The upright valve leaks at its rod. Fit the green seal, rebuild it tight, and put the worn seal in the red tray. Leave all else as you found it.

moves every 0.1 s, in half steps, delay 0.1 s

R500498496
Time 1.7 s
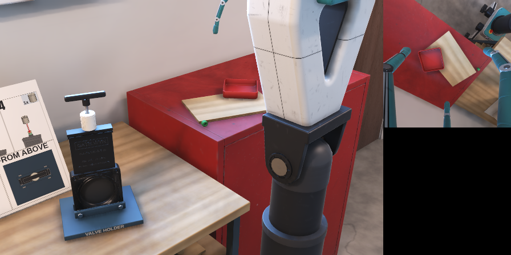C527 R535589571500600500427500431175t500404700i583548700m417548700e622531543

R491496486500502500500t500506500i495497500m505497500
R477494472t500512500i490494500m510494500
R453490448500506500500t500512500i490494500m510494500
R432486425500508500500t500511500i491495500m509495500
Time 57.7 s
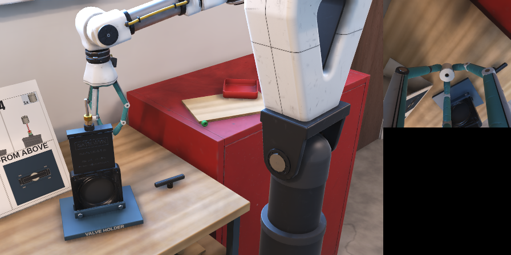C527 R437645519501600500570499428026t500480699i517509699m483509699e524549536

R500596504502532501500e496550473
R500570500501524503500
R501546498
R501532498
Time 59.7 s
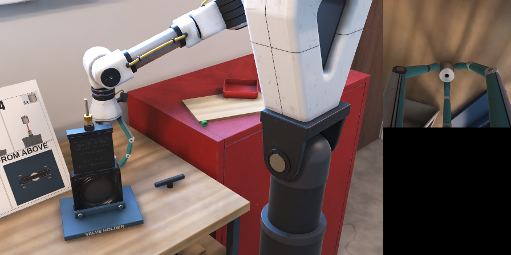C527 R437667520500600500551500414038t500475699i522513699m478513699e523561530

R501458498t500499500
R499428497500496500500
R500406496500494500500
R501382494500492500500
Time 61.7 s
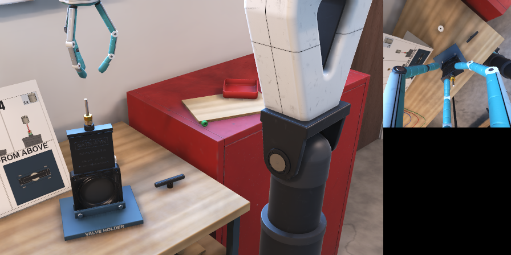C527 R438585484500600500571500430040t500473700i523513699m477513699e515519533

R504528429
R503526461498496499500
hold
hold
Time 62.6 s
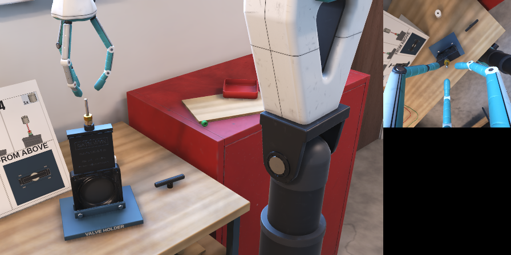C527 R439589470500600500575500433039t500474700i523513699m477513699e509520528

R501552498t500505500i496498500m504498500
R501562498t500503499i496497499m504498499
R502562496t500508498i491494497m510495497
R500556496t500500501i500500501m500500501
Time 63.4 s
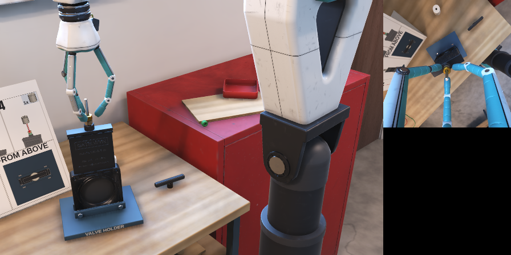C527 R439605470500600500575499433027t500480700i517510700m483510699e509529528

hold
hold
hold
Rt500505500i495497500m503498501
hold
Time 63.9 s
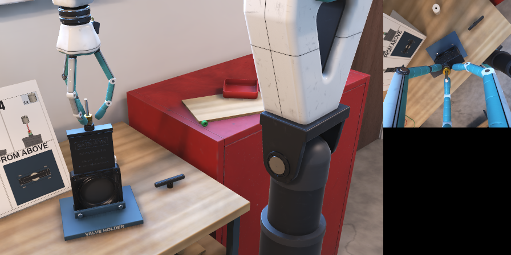C527 R439606470500600500575500433027t500480700i517510700m483510699e509530528

Rt500505500i495497500m504497500
Rt500505500i495497500m505497500
Rt500505500i495497500m505497500
Rt500500499i499499500m505497500
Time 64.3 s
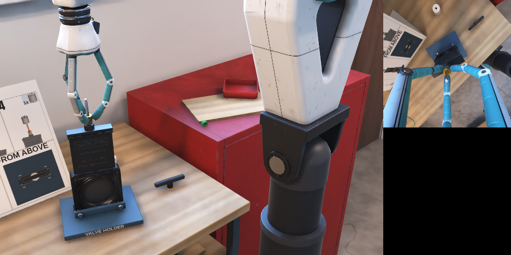C527 R439605470500600500575500433015t500486700i511507701m488507700e509529528

Rt500505498i494496497m505497497
Rt500509497i489493495m510494495
Rt500510497i488493495
hold
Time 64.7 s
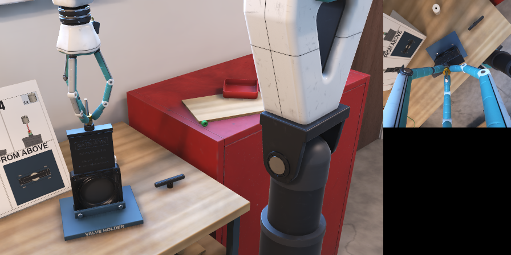C527 R439605470500600500575500433013t500486699i511506700m489507699e509530528

Ri490494496
hold
R499486497
R499466497
R499442497
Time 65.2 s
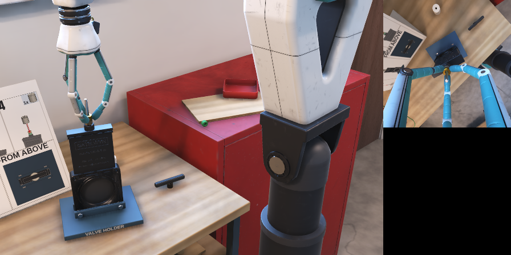C527 R439605470500600500575500433013t500487699i511506700m489507699e509529528

R501426498
R501418498
R502416501e504450502
R507426513m509493497
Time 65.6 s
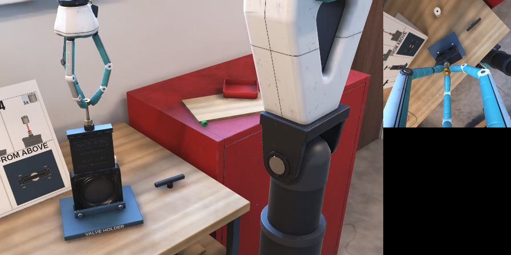C527 R439593470500600500575500433013t500487699i511506700m489507699e510522529

R515444531500502500500
R526466557501504498500
R535486582501508498500
R545504606501510498500
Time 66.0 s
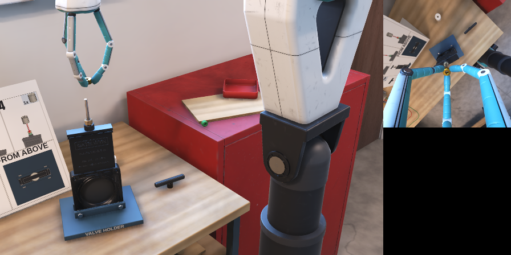C527 R442585476500600500574500433013t500487699i510506700m488507700e515518533

R554524624500512500500
R557548631500514500500e600532567
R554578624500516500500e599540560
R546608604501516498500
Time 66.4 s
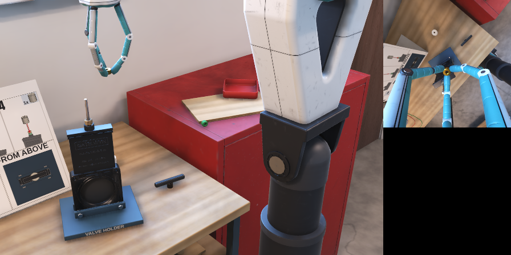C527 R450589496500600499569500428013t500487699i510506700m488507700e531522544

R535634578503516499500
R523648553503516499500
R516660534502516501500
R510664524502514501500
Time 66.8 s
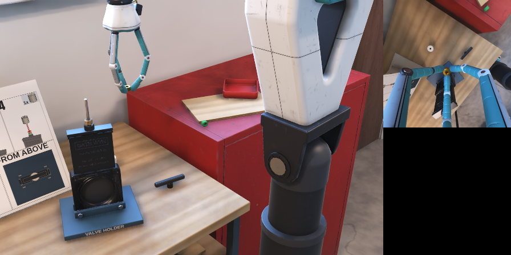C527 R456608508500600500563499422013t500487699i510506700m488507700e538531547

R510668519502514501500i488492495m511492495e518588492
R508666518502514501500t500510497i487492494m513491494e516582488
R509666516502514501500t500511497i486491494m514491494
R509658514502512501500
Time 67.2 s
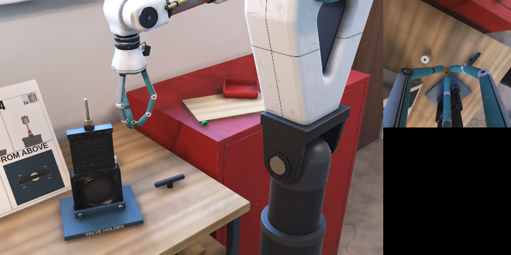C527 R457635513501600500556499417013t500487699i510506700m489506699e540545546

R508644511502512501500
R505620507501510503500t500511496
R504592505
R502566501501504503500
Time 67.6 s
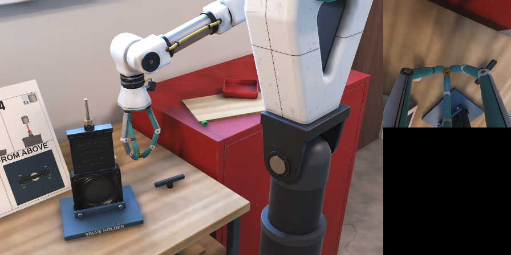C527 R458661515501600500550500413012t500487699i510506699m489506699e541560541

R501544498t500507498i490494496m509494496
R499526497
Rt500508498
R502504496m510494496
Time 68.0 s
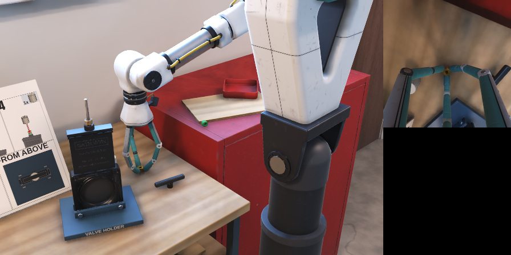C527 R459669516500600500549500413013t500486699i510506699m488506699e541563540

hold
Rt500510497i488493496m512493496
Rt500511496i487492495m513492495
Rt500509497i490494496m510493496
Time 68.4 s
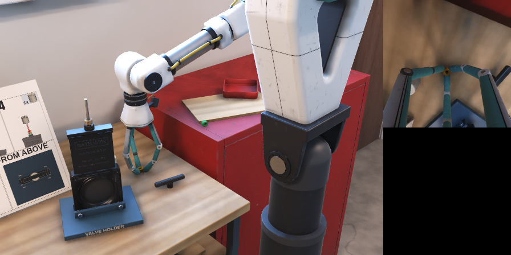C527 R459669516500600500549500413013t500486699i510506699m488506699e541563540

Rt500503499i496498499m504498499
Rt500499500i501500500m499500500
Rt500499500i501501500m499501500
Rt500498500i502501500m498501500
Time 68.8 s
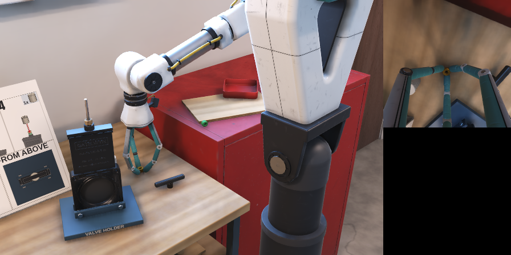C527 R459669516500600500549500413015t500485699i511506699m488507699e541563540

Rt500498500i502502500m498501500
Rt500494500i507504500m495503500
Rt500493500i507504500m494504500
Ri507504501m494504501
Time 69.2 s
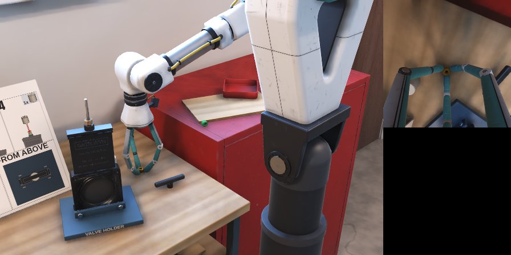C527 R459669515500600500549500413022t500482699i515509699m485508699e541563540

Rt500496501i505503501m495503501
R501498498t500499501i503501501m498502501
R501482498t500502499i497498499m503498499
R499460497t500507498i490494497m510495497
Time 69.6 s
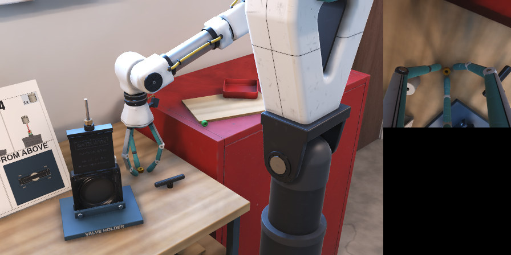C527 R459669516500600500549500413030t500478699i519510699m482511699e541563540

R499428497t500511497i486492496m514492496
R500402496t500509498i489494497m511494497e507448524
R499380493500498500500t500494502i508505503m492505503e505434528
R497366489m488507504
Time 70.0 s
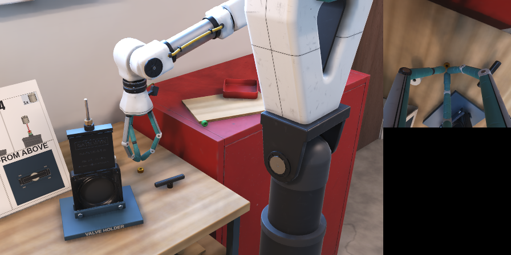C527 R459656515499600500549501413008t500487697i508504696m492505696e542556544

R494358486
R493352480499498497500
R492348477499496497500
R491344475
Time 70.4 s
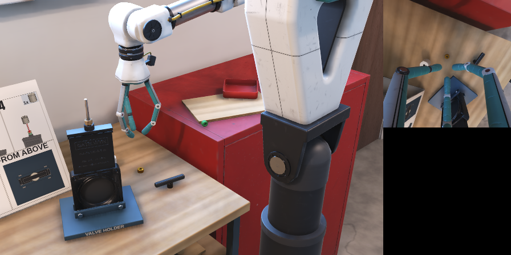C527 R458632513500600500550500414027t500480699i517510699m483510699e542545547

R489342474e485416508
R489340469500498500500
R484344457500496500500
R477352442
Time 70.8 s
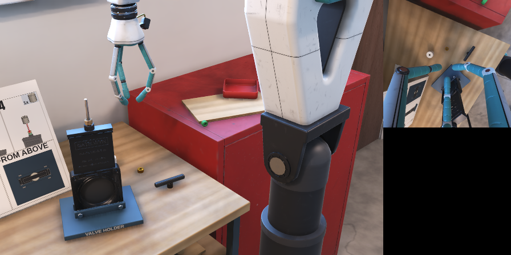C527 R456607509499600500551501414027t500480699i517510699m483510699e539531548

R468370417499496497500
R458392396499496497500
R449420375e410454447
R444446363501496498500e403462435
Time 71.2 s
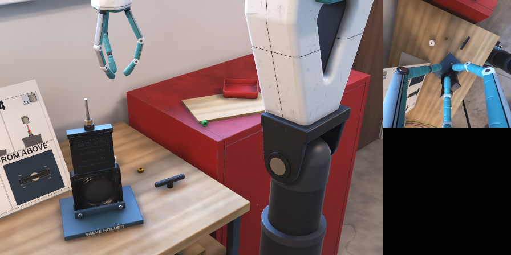C527 R449588494500600500553500415027t500480699i517510699m483510699e527521542

R444470363
R450492373500498500500
R462510402499498502500
R475526432
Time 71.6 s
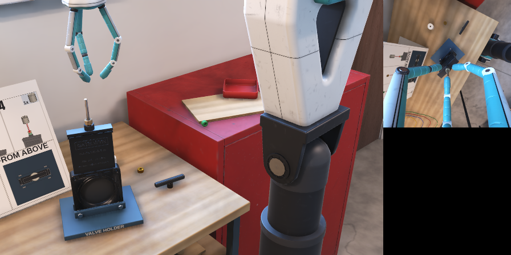C527 R441585476500600501554500416027t500480699i517510699m483510699e515518533

R489526462
R495516484
hold
hold
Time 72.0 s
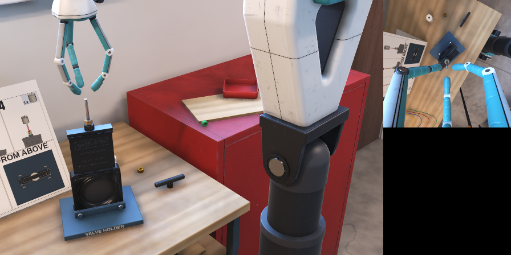C527 R439589470500600500555500416027t500480699i517510699m483510699e510520529

hold
R500518496m501499500
R500538496t500501500m500499500
R500560496
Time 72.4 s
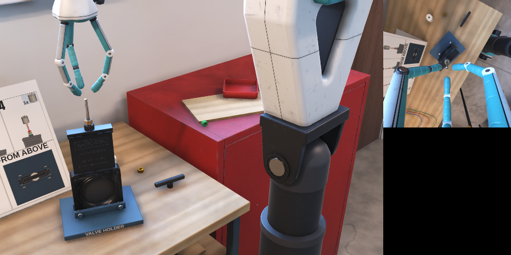C527 R439591470500600500555500416027t500480699i517510699m483510699e510522529

R499570497
R499572497m500501500
R501566498
R500554496
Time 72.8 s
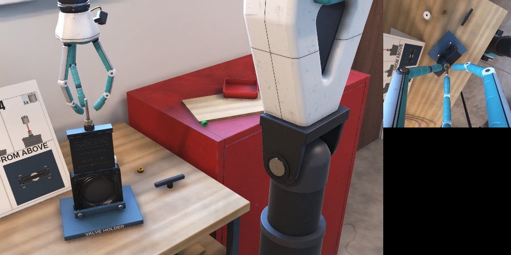C527 R439602470500600500555500416026t500480699i517510699m483510699e510529529

R502542496e499520497
R500526496e502506501
Re502502501
hold
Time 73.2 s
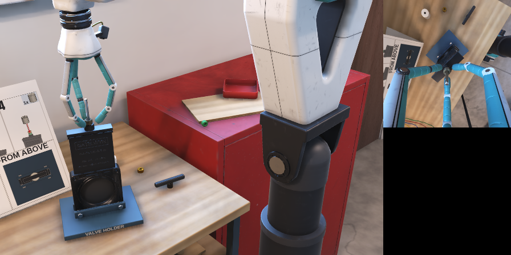C527 R439608470500600500555500416027t500480699i517510699m483510699e510531528

hold
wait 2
Rt500504500i496498500m504497500
hold
Rt500504500i496498500m504497500
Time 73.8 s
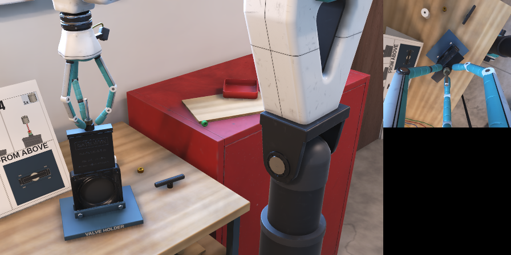C527 R439608470500600500555500416022t500483699i515509699m485509699e510531528

Rt500504500i496498500m504498500
Rt500504500i496498500m504498500
Rt500504500i496498500m504498500
Rt500502499i497498499m503498499
Rt500506497i492495496m509495496
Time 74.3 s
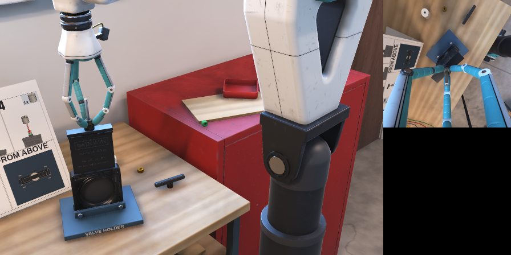C527 R439608470500600500555500416014t500487700i511507700m488507700e510531528

Rt500510496i487492494m514492494
Rt500511496m514492494
Rt500510497
hold
R501486498
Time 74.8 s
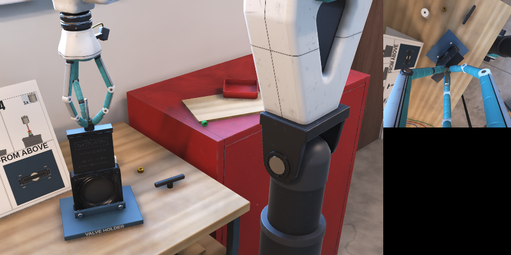C527 R439608470500600500555500416011t500488699i510506699m489506699e510531528

R501466498
R501444498
R499428497
R499420497
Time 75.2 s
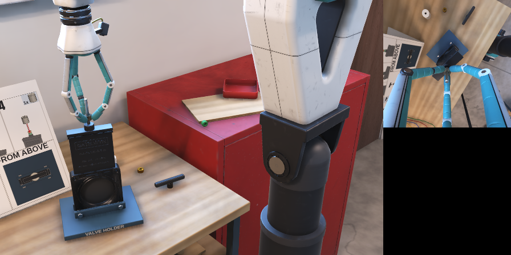C527 R439604470499600500555500416011t500488699i510506699m489506699e510529529

R501416498
R505420503
R513426514501502498500
R522444530501504498500
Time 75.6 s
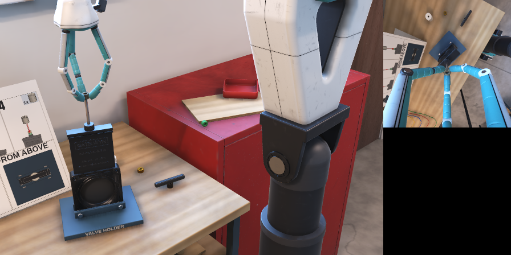C527 R439592470499600500555500416011t500488699i510506699m490506699e510522529

R535468548501508498500
R551488570500510500500e565490553
R565502594500514500500
R580510613500516500500
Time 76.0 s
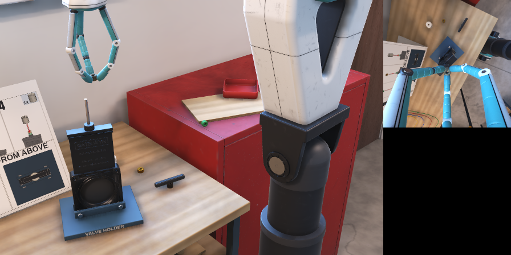C527 R445585479500600500551500414011t500488699i510506699m490506699e520519537

R588520624499518497500
R590530628499518497500
R590540628501518498500
R589550625501520498500e637528553
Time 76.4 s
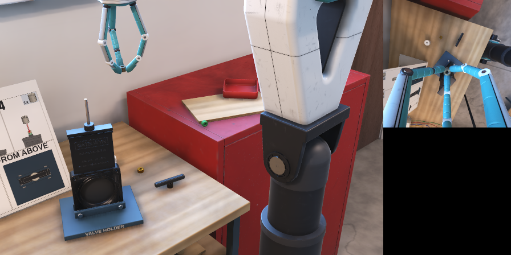C527 R458588497500600500544500410011t500488699i510506699m490506699e535521546

R587560622501520498500
R583570620501520498500
R581580616501520498500
R581584616503518499500
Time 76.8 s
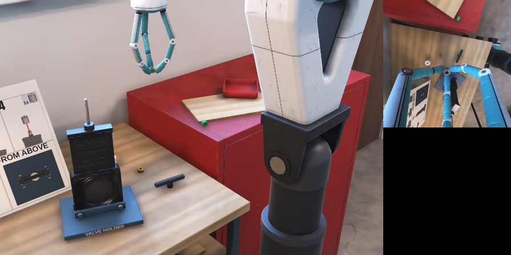C527 R472597517500600499533499406011t500488699i510506699m490506699e556526553

R582586614503518499500
R580586613502518501500e612532503
R580586613502520501500e607524499
R580586613502520501500
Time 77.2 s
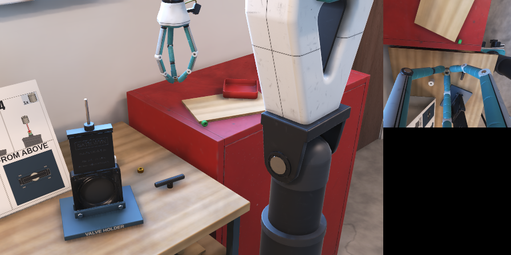C527 R487613538500600499522499402011t500488699i510506699m490506699e579534555

R579588611503520499500
R571590600503518499500
R558594581503518499500
R542586557502514501500
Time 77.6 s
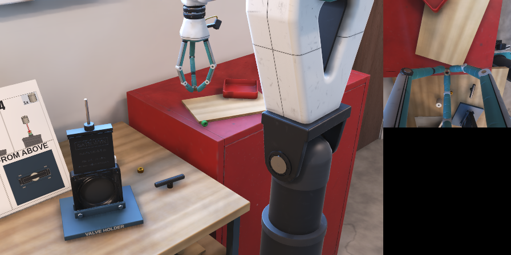C527 R500628556500600500511500401011t500488699i510506699m490506699e590538553

R523572533502512501500
R512554516
R505540503
R501526498
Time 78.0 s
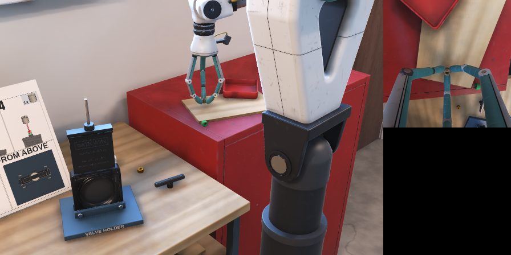C527 R504640562500600500505500400011t500488699i510506699m490506699e591542552

hold
hold
hold
Rt500505499i493497498m506496498
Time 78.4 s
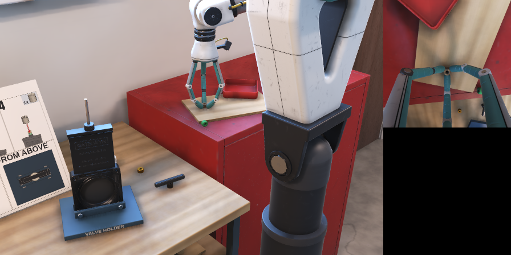C527 R504642562500600500505500400011t500488699i511506699m490506699e591543552

Rt500501500i500500501m500500501
Rt500499500i501501500m499501500
Rt500499500i502501500m498501500
Rt500498500i502501500m498501500
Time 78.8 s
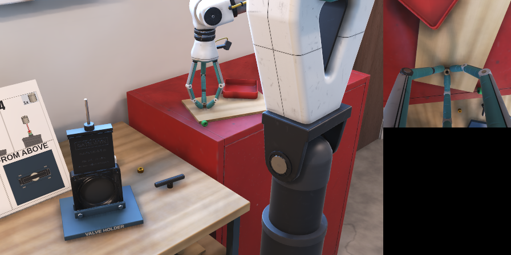C527 R504642563500600500505501400013t500486699i511507699m489507699e591543552

Rt500497500i503502500m497501500
Rt500493500i506503500m493504500
Rt500492501i507504501m492504501
Rt500492501i507504502m492504502
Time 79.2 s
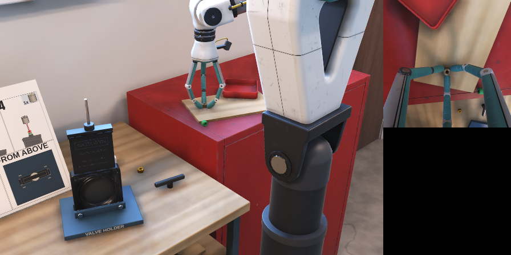C527 R504642563500600501505501400018t500484698i514508698m487508698e591543552

Rt500494501m494503502
R502492496t500495501i505503502
R502474496t500501500i500500501m500500501
R500454496498502499500t500507498i493496498m507496498
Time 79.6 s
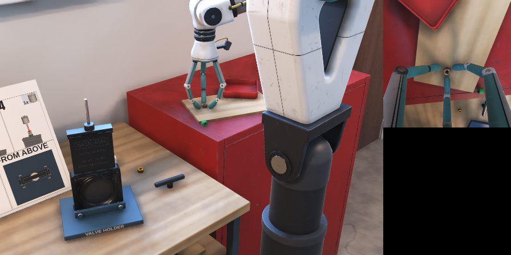C527 R504642563500600500505500400033t500476700i519511700m481511700e592543552

R499434493500504500500t500512497i486492495m514492495
R498434478500506500500t500511497i487492495m514492495e510472503
R498442461500508500500t500496502i507504502m494504502
R497460437500508500500m489507504
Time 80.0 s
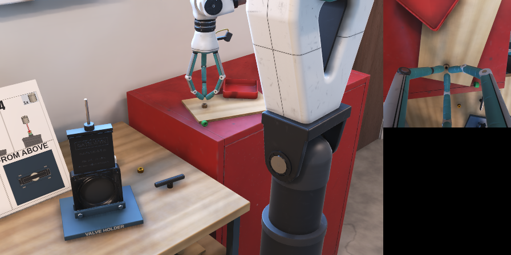C527 R504634562500600500503500400005t500488697i506504695m494503695e593540552

R498478419500510500500
R497492403500510500500i503502501
R499502393498510499500
R498514402498510499500
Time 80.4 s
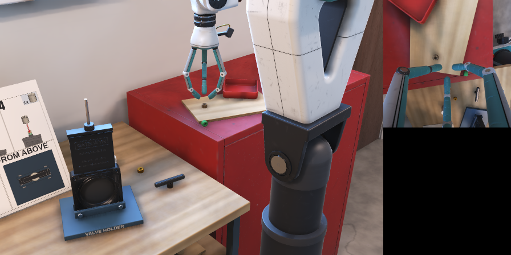C527 R503629551500600501498500400027t500480699i517510699m483510699e593539553

R499526422498508499500
R498530449500506500500
R499520472500504500500
hold
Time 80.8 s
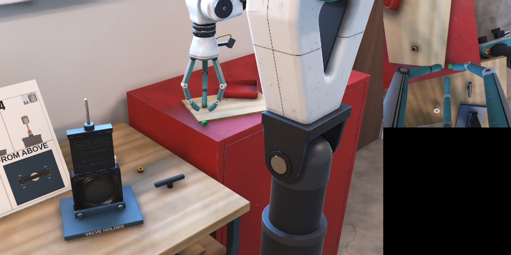C527 R503633537500600500493500400027t500480699i518510699m483510699e591542552

hold
hold
hold
R501498498500518500500
R501498498500538500500
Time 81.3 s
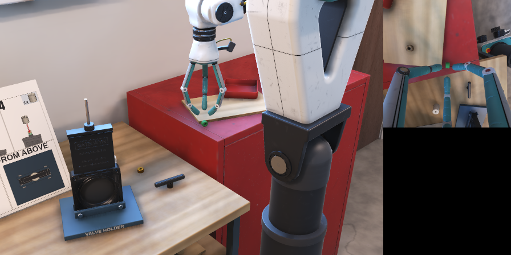C527 R503634536500600500492500400027t500480699i518510699m483510699e591543552

R502500496500558500500e507500499
R500500496500568500500
R500498496500568500500
R500498496500560500500
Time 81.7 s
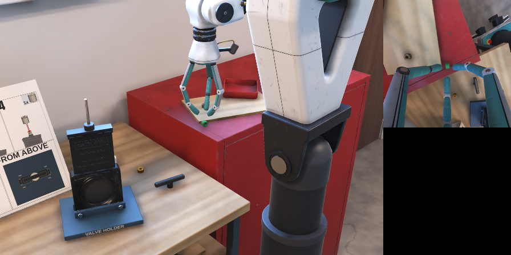C527 R503634536500600500467500406027t500480699i518510699m483510699e591543552

R500498496500552500500
R500498496500548500500
R500498496500546500500
R500498496500544500500
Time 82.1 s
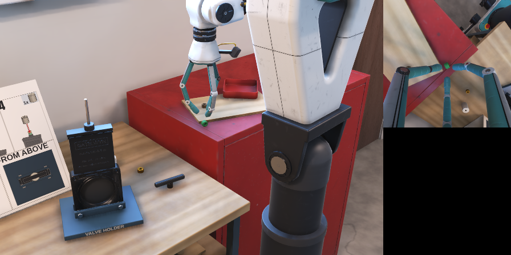C527 R503634536500600500436500423027t500480699i518510699m483510699e592545552

R502498496500544500500
R501498498500544500500
R499498497500544500500
R499500497500544500500
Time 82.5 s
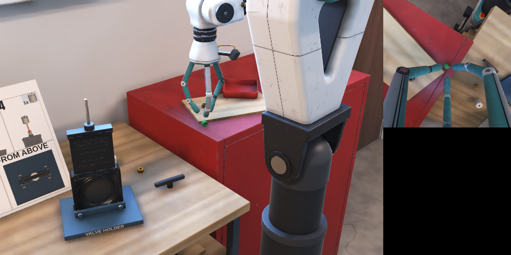C527 R503634536500600500419500442027t500480699i518510699m483510699e592546552

R500500496501544498500
R500500496501544498500
R500498496502542501500e505500498
R500498496502542501500
